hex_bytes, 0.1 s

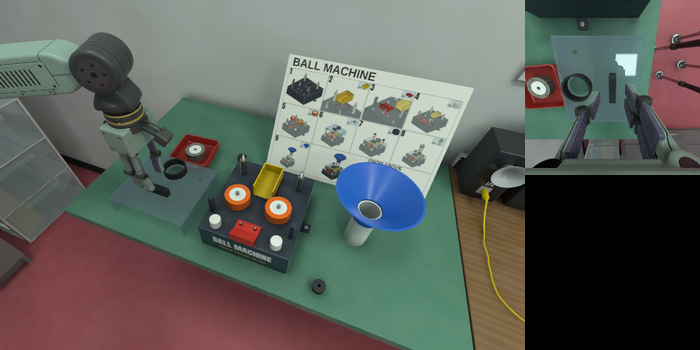R -232 438 389, 0 100 0, -36 0 -93, 40. Base. Camera 556, 2 75 67, 100 -3 0

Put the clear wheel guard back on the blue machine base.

7FE801873800800800AA9800800800
